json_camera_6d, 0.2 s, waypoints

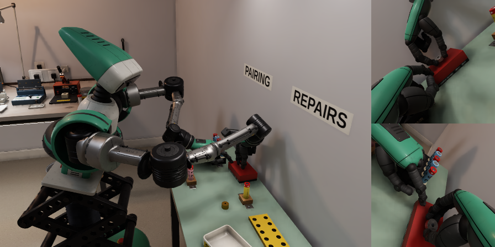R 213 152 1057, 1 93 37, -6 -37 93, 16, tips 16 32 124, 24 61 125, 6 64 125, -10 41 57, -21 41 52. L 121 167 1114, 42 84 35, -91 39 15, 0, tips 33 -78 95, 28 -110 121, 5 -40 64, -10 -38 59, -22 -38 54. Base. Camera 1402, -1 -92 -39
{"right": {"position": [0.213, 0.152, 1.057], "rotation": [-0.998, 0.037, -0.053, -0.063, -0.370, 0.927], "gripper": 0.016, "thumb": [0.016, 0.032, 0.124], "index": [0.024, 0.061, 0.125], "middle": [0.006, 0.064, 0.125], "ring": [-0.010, 0.041, 0.057], "little": [-0.021, 0.041, 0.052]}, "left": {"position": [0.121, 0.167, 1.114], "rotation": [0.011, 0.376, -0.927, -0.909, 0.389, 0.147], "gripper": 0.000, "thumb": [0.033, -0.078, 0.095], "index": [0.028, -0.110, 0.121], "middle": [0.005, -0.040, 0.064], "ring": [-0.010, -0.038, 0.059], "little": [-0.022, -0.038, 0.054]}, "base": [0.000, 0.000, 0.000]}

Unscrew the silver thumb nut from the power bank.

{"right": {"position": [0.212, 0.150, 1.057], "rotation": [-0.961, 0.117, -0.252, -0.278, -0.361, 0.890], "gripper": 0.001, "thumb": [0.014, 0.044, 0.120], "index": [0.023, 0.056, 0.124], "middle": [0.006, 0.057, 0.122], "ring": [-0.010, 0.043, 0.056], "little": [-0.021, 0.042, 0.051]}, "left": {"position": [0.119, 0.173, 1.119], "rotation": [0.012, 0.383, -0.924, -0.917, 0.372, 0.142], "gripper": 0.000, "thumb": [0.033, -0.078, 0.095], "index": [0.026, -0.096, 0.125], "middle": [0.005, -0.041, 0.064], "ring": [-0.010, -0.037, 0.059], "little": [-0.022, -0.038, 0.054]}, "base": [0.000, 0.000, 0.000]}
